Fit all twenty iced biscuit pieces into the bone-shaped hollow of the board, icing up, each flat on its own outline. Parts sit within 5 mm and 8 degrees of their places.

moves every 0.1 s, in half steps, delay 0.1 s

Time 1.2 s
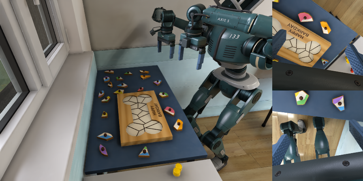C533 R543601501500600500453501588110e540556576 L560586436499600500546500411110e621542394

hold
B503501496
B511504485
B523508469
B535512453
B545515441
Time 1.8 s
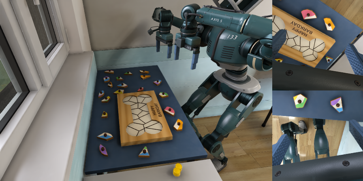C533 R538601502500600499459501591110e540556577 L552585437499600500541500409110e614542392

B551517433
B556518427
B557518425
B556518425
B551517431
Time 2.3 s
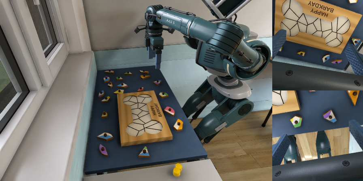C533 R518601511500600499485501599110e540556583 L512586444499600500514500401110e557542384

B544514441
B535511453
B524508468
B512505484
hold
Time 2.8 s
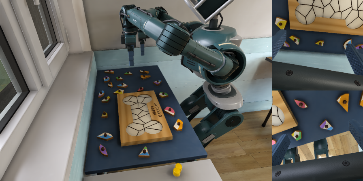C533 R507601518500600499500501600110e540556586 L492586454500600500499500400110e527542387

hold
hold
hold
hold
hold
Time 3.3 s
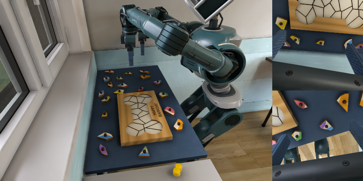C533 R508601518500600499500501600110e540556586 L493586453499600500499500400110e528542387

R509518502500498500460
R520540504499494498460
R535572506501488496460
R547596509500484494460
R553610511500482494460e513544523
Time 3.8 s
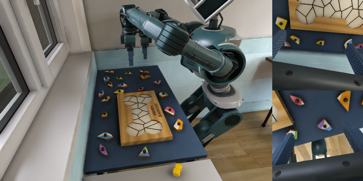C533 R513611519502600500494500600085e541560588 L493586453499600501499501400110e528542387

R555612511501482496460e512542519
R555614511501480496460e508548514
R555614511500482494466e508550514
R555612511500482494500
R553606509503482495500
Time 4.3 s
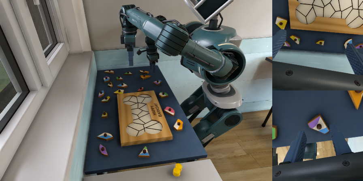C533 R528641522507600501478501598040e544572593 L493586453499600501499501400110e528542387

R540580507501486496500
R526554505501492498500
R513526502
R504508501500498500500
R500500500
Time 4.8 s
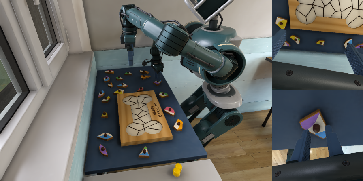C533 R536656523509600503470500595028e544581593 L493586453499600501499500400110e528542387

hold
R500502500
R500510500
R501520498
R501520498
R499516498502500499483
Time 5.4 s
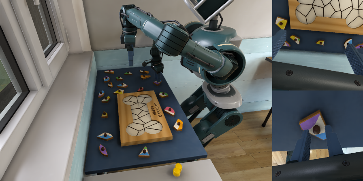C533 R536658523510600502469501595028e543582593 L493586453499600500499500400110e528542387

R500512500
hold
hold
hold
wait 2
R500466500 L493512498500500500460
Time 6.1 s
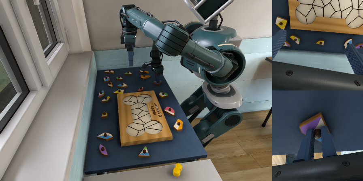C533 R536661523510599503469500595014e542583592 L493586453499600500499500400110e528542387

R499434498498504501500e511464507 L484528494501498502460e497506497
R493426490498516501500 L472550490501496502460e489520493
R487442477500532500500 L462564486501496502460e483530493
R472456456500556500500 L454576485499496502460
R464470442499576498500 L453576483499496504460
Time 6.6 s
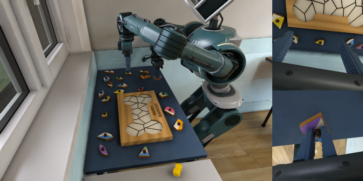C533 R534647520510600501485500599014e540575591 L486597451498600501501501400077e525548386

R459484433499586498500 L456578484499496504460
R458494431498590501500 L456576484501496504464
R458500431499590502500 L454576485501496504500e486534502
R457500434499590502500 L454574485499496504500e487532506
R456500432498592501500e459496448 L454576485499496504500e486536508
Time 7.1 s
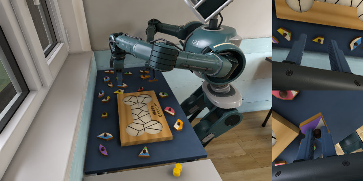C533 R524643504509599494552500585014e530575581 L475615447496600501505501400037e521556386

R459500433498592501500e463494446 L456576484499496504500e487538506
R459500433500592500500 L456576484499496504500e488538508
R460500435500590500500 L456576484499496504500
R457500434499590502500 L456576484501496504500
R457500434499592502500 L456576484501494504500
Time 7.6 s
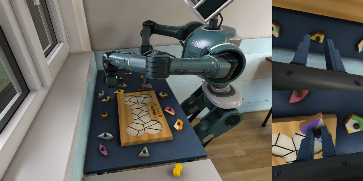C533 R513644487503599490598500521014e520575566 L463634443492600499508500400028e517566389

R459502433498590501500 L456574484499496504500
R463506438498586501500 L459570487499496504500
R470518450499568502500 L467556489
R480524468501544502500 L479536492499498502500e494520516
R492518486500522500500 L489516497e498506509
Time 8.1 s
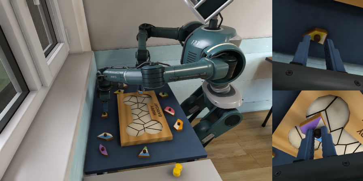C533 R504645470494599491586500449014e514576549 L453653440490599499512501401028e514578394

Le499500504
R500500500
hold
hold
hold
R502514499498498499500e500502500 L496510499502500501500
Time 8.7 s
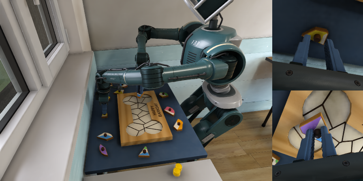C533 R503648469494599491580500440014e513578547 L451655439489599499512500401028e514579395

R505528496 L494520500
R505536496 L496524499
R501530498 L498518501500500500483
R500522500 L498510501
R500514500500500500510 L500506500
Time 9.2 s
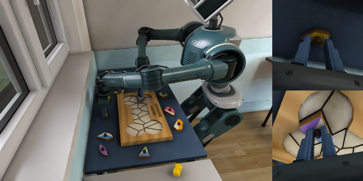C533 R503654468494599490581499441014e513581546 L450659439489599500513501401021e514581396

R500508500500500500508
hold
hold
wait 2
R500478500 L500486500
R499458504499500498506 L500468500
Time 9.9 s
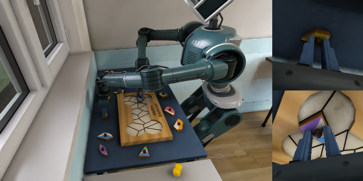C533 R503655468494599490581499441022e513582546 L450659439488599500512501401014e514582396

R489454520500498500500 L498456501
R478466544502496499500 L502456499
R460482577503492497500 L514454498500498500500
R446492606503490497500 L531452493500494500500e512460469
R437498623503488497500 L555456488500490500500e521456452
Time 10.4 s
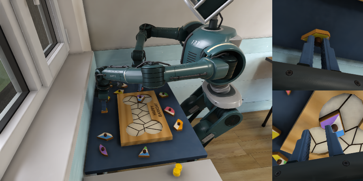C533 R496647483496600492584499445028e517577559 L453647439488599499514501401014e515574391

R434500628505488496500 L576468483499488498500e528460441
R435502626505488496500 L588484480499486498500e532470438
R434502628506488498500 L590496479499486498500e534478440
R437502625506488498500 L590502481500486500500e534482446
R435502626506488498500 L590502479500486500500
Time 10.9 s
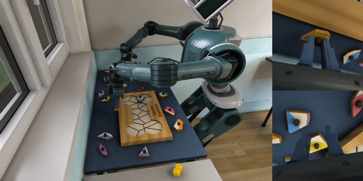C533 R480647512499600495588499453028e524577573 L473643434488599498524501403014e521567379

R437510623505488496500 L588500480499486498500
R440524618503488497500 L584502481499486498500
R452540592504490499500 L565516487499490498500
R468548562 L545526491502494499500
R485534525502496501500 L522522496
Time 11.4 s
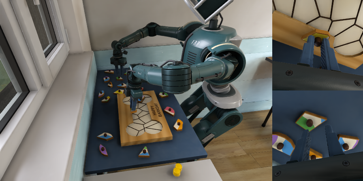C533 R465654542501600498592498462028e528582578 L494646430489599497535501406014e530566367

R494514508
hold
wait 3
R499500498
hold
hold
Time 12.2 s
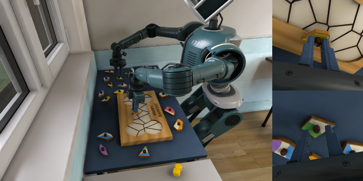C533 R464656543501600499593499463028e528583578 L494647429489599498535502406014e530567366

hold
R498512499 L498514499498500501500
R496524499500502500500 L498528499e491504511
R496528501e493506492 L498536499
R500520500500500500483 L498530501
R500508500 L500522500
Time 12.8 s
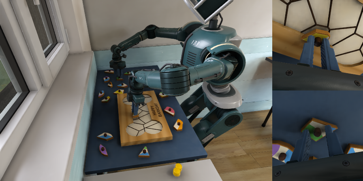C533 R463660543501600499592499462028e527584577 L494652429489599497535501406014e529568368

R500506500 L500514500500500500510
L500508500500500500508
hold
hold
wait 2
R500468500 L500478500
